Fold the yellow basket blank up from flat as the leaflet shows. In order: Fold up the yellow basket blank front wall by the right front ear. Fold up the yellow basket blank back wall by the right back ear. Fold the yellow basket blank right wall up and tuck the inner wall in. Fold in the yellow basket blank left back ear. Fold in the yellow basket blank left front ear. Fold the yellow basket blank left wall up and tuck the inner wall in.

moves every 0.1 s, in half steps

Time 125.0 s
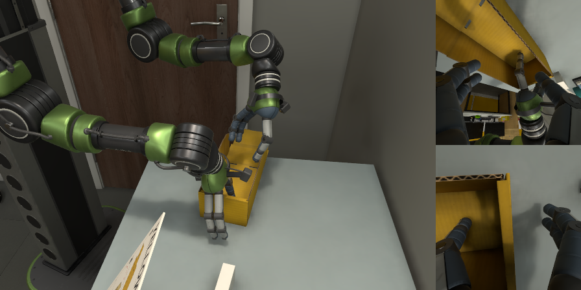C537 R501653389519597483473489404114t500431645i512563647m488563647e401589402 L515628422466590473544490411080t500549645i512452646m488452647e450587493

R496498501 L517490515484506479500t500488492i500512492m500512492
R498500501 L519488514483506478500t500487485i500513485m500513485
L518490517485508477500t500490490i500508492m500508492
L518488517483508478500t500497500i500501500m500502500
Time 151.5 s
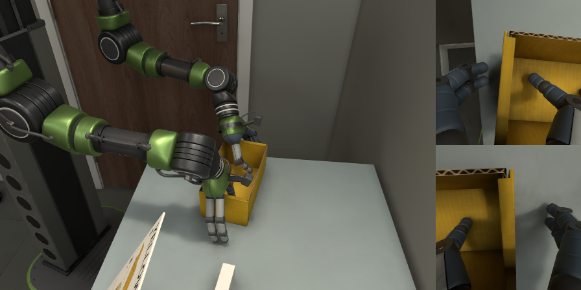C537 R502656390520598490474496404115t500433645i512565647m488566647e404588401 L521653438547587485470500404060t500539640i512462640m488462640e426595505

R491506501 L487418506498500504500
R489478502 L483408511495500511500
R489446502 L477402520491500515500
R491412501 L473396535489500519500
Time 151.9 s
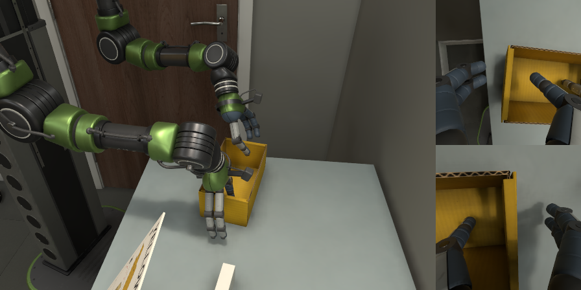C537 R501651390517597485473490404109t500439647i512565647m488566647e403589402 L518637440542589482471495404066t500542641i512459642m488459642e424595507

R491392501t500497499 L474396551486502519500
R485392495501500497500t500495498 L480402561484502515500
R477398484509502489500t500495498 L487412564484502513500
R470408469518502481500t500497499 L491428556488500510500
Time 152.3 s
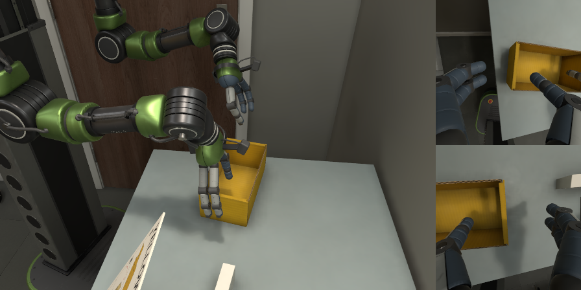C537 R498632389521597487472493404113t500435646i512565647m488566647e400590402 L515621450533591474471483406066t500542641i512459642m488459642e422595508

R466418460527504475500 L495444544491500508500
R464428457527502472500 L495462529
R465438461527502475500
R471450467523502477500 L497492507
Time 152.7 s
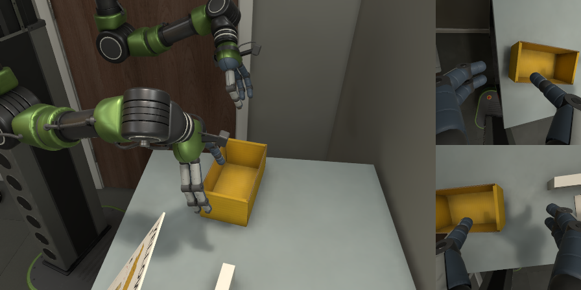C537 R494621383534594500471510405114t500434646i512565647m488566647e393591400 L514615455530591471471480406066t500542641i512459642m488459642e423595509

R476460475518502483500 L498498501500500500500
R485474484511502488500
R492486491
hold
